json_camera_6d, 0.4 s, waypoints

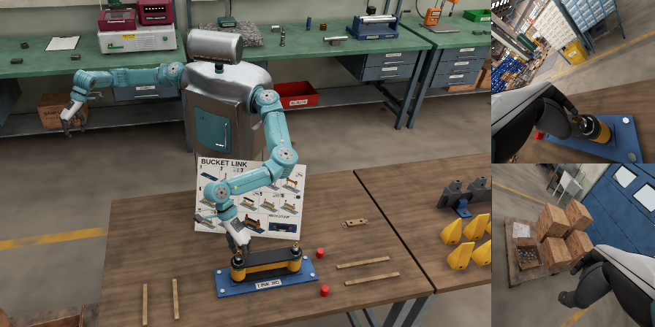R -716 -133 1515, -2 78 62, -66 45 -59, 26, tips 15 19 124, 15 75 125, 6 44 74. L -24 294 1173, -2 79 61, -76 -41 50, 9, tips 15 -30 124, 16 -64 126, 6 -43 74. Base. Camera 1118, 2 -79 -62
{"right": {"position": [-0.716, -0.133, 1.515], "rotation": [0.747, 0.422, -0.514, -0.665, 0.455, -0.593], "gripper": 0.026, "thumb": [0.015, 0.019, 0.124], "index": [0.015, 0.075, 0.125], "middle": [0.006, 0.044, 0.074]}, "left": {"position": [-0.024, 0.294, 1.173], "rotation": [-0.648, 0.456, -0.610, -0.761, -0.411, 0.502], "gripper": 0.009, "thumb": [0.015, -0.030, 0.124], "index": [0.016, -0.064, 0.126], "middle": [0.006, -0.043, 0.074]}, "base": [0.000, 0.000, 0.000]}

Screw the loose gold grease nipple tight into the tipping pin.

{"right": {"position": [-0.716, -0.133, 1.516], "rotation": [0.747, 0.420, -0.515, -0.664, 0.455, -0.593], "gripper": 0.026, "thumb": [0.015, 0.019, 0.124], "index": [0.015, 0.075, 0.125], "middle": [0.006, 0.044, 0.074]}, "left": {"position": [-0.024, 0.293, 1.174], "rotation": [-0.333, 0.580, -0.743, -0.943, -0.218, 0.253], "gripper": 0.000, "thumb": [0.015, -0.037, 0.123], "index": [0.016, -0.055, 0.124], "middle": [0.006, -0.043, 0.074]}, "base": [0.000, 0.000, 0.000]}
